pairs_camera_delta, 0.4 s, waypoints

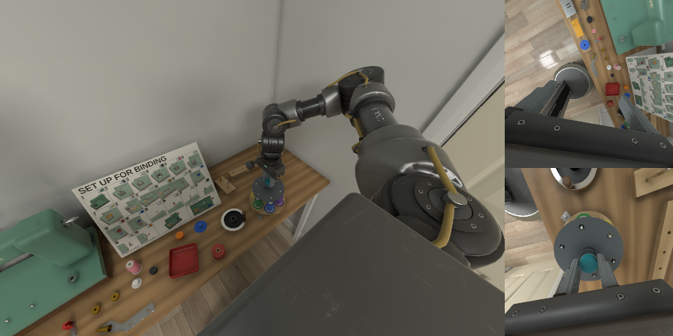R 67 54 774, 0 69 73, -62 -57 54, 29. L -425 180 194, 0 68 73, -1 -73 68, 110. Base. Camera 746, 0 -68 -73

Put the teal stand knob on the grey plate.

R: position x=+0 y=+5 z=+6 grip=-11 | L: position x=+0 y=+0 z=+0 rotation rx=+0.0 ry=+0.3 rz=+0.4 | base forward=+0 left=+0 turn_left=+0.0
